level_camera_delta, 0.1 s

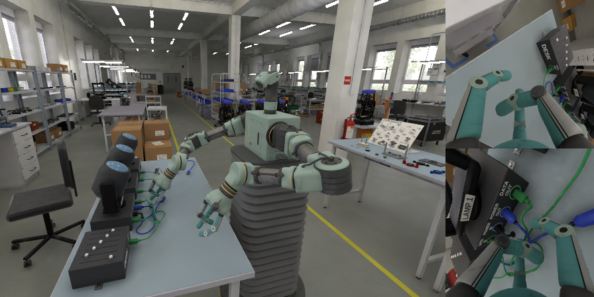R -366 585 1041, -62 76 -19, 73 65 21, 41, tips 0 28 102, 24 14 146, -25 14 147. L -79 486 672, -62 76 -18, -73 -65 -22, 36, tips 0 -28 102, 22 -12 147, -21 -13 147. Base. Camera 1505, 0 29 96, 100 -1 0

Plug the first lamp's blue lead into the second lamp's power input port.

R506497504501500500501t500500499i500501500m500500500 L500500500500500500501t500499500i500500500m500499500 B500500500
